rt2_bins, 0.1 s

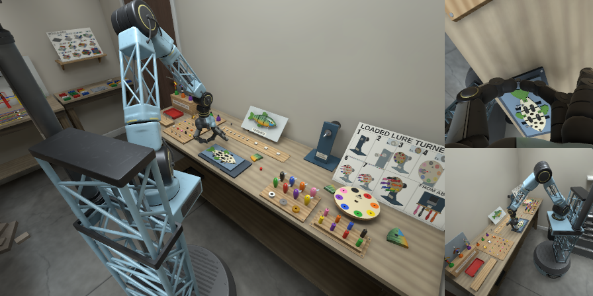R 587 78 56, 0 0 -100, 69 -72 0, 4, tips 0 -15 158, 30 119 162, 0 11 160, -30 115 165. Base. Camera -332 -458 773, 73 35 -59, 40 -92 -4

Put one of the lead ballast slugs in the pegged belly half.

0 119 109 129 128 128 140 255 128 128 128 128 128 128 128 128 128 128 128 128 128 128 128
